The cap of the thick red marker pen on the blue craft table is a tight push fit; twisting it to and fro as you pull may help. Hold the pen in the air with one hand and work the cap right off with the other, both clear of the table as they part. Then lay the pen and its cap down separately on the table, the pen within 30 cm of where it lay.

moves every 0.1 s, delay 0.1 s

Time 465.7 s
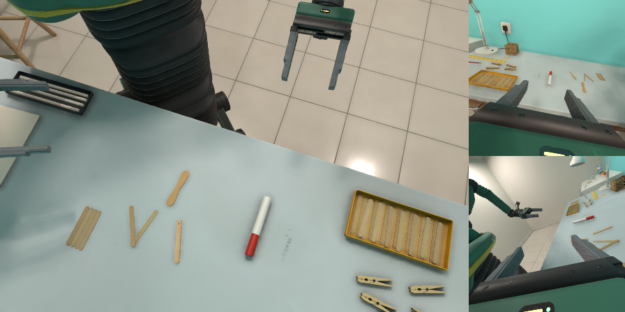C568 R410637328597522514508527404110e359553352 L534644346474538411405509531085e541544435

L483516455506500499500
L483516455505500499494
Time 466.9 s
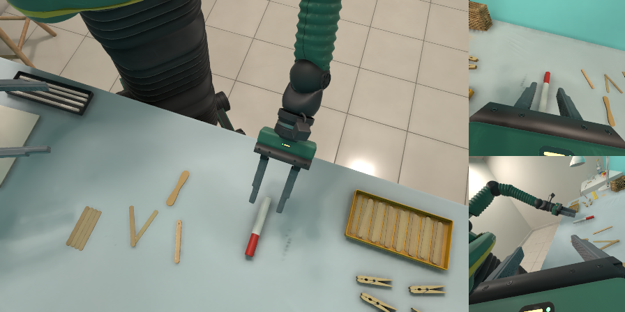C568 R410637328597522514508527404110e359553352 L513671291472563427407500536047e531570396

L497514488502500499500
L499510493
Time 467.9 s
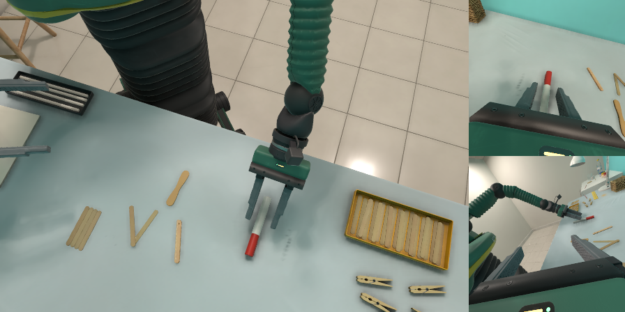C568 R410637328597522514508527404110e359553352 L511677286472565429407500537044e524577389

hold
hold
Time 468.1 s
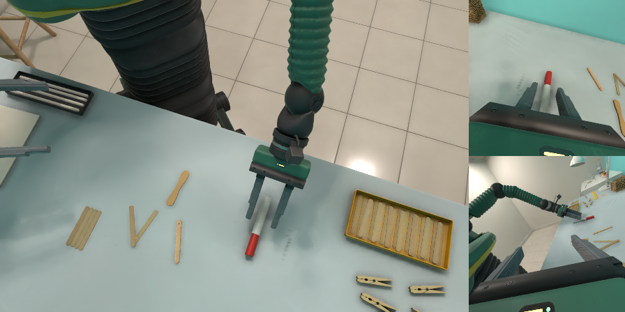C568 R410637328597522514508527404110e359553352 L511677286472565429407500537044e525577389

L500498502
hold
L500500502
L500502502500499500500
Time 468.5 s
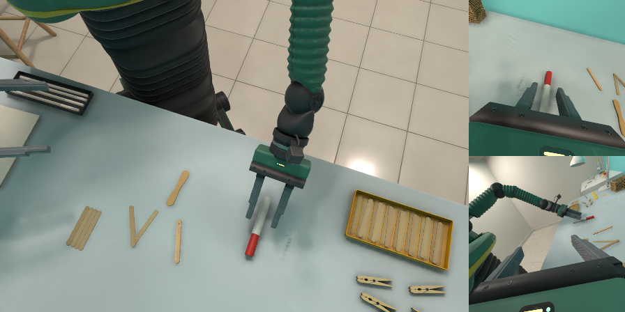C568 R410637328597522514508527404110e359553352 L511677286472565429407500537044e525577389

L499503501500499500497
L498503501
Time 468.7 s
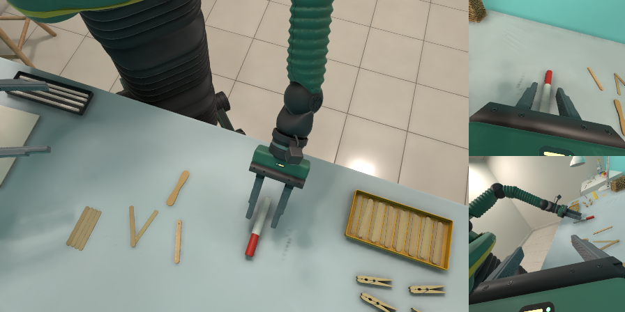C568 R410637328597522514508527404110e359553352 L511678286473565429407500536042e525577390

L499504502
L500504502500499500500
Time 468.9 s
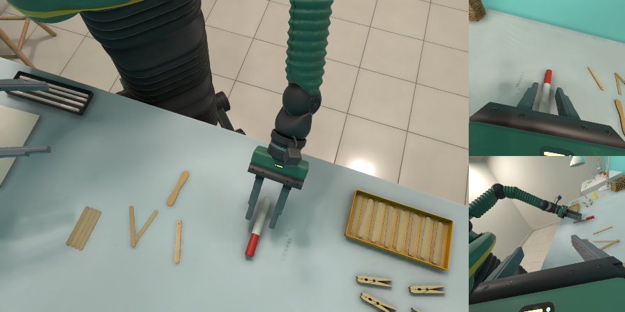C568 R410637328597522514508527404110e359553352 L511679286473565429407500536041e525578389

L500504502500499500497
L499504502
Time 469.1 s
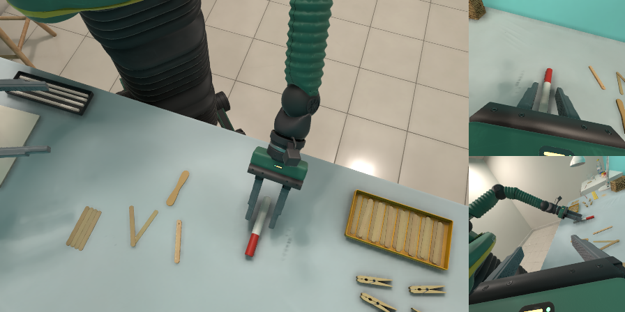C568 R410637328597522514508527404110e359553352 L511680286473565429406500535038e525579389

L499503501
L500503501
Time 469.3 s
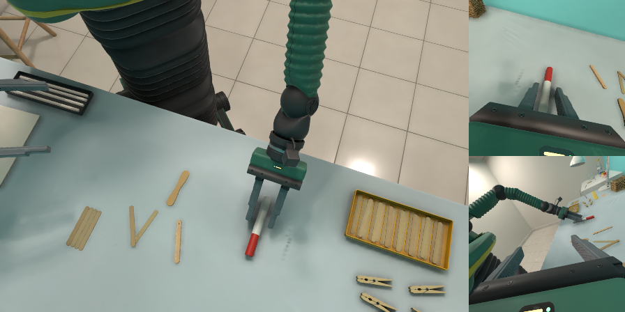C568 R410637328597522514508527404110e359553352 L511681286474565429406500535038e526580389

L500504502
L500504502
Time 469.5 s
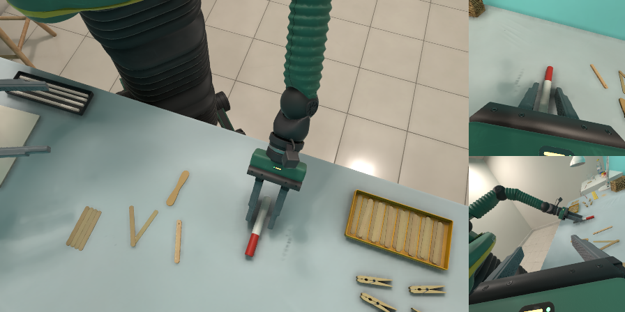C568 R410637328597522514508527404110e359553352 L511682286474565429406500535038e526581389

L500503501500500500497
L500503501500500500497
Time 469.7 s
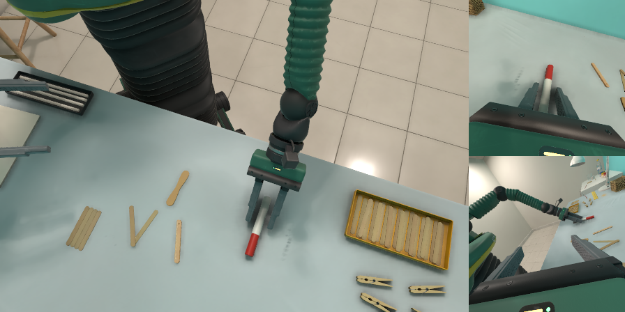C568 R410637328597522514508527404110e359553352 L511683286473565429406500535038e526582389

L500503501
L500498501
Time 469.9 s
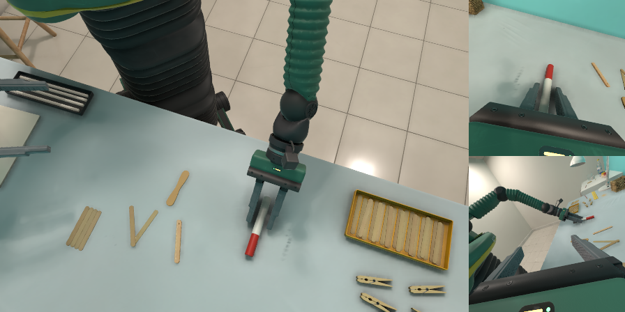C568 R410637328597522514508527404110e359553352 L511684286473565429406500535035e526583389

hold
hold
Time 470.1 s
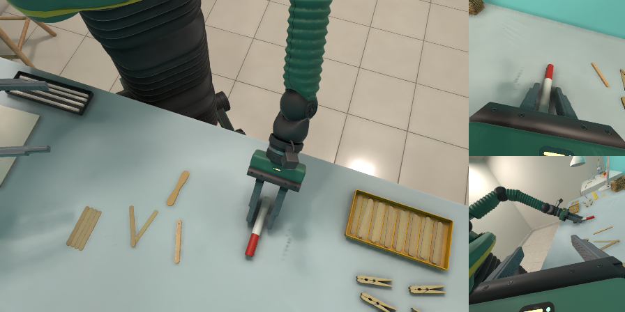C568 R410637328597522514508527404110e359553352 L511684286473565429406500535035e526583389

hold
hold
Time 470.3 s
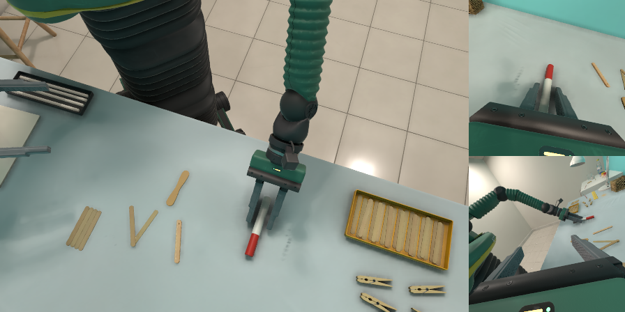C568 R410637328597522514508527404110e359553352 L511684286473566429406500535035e526582389

hold
L500498502499500500465
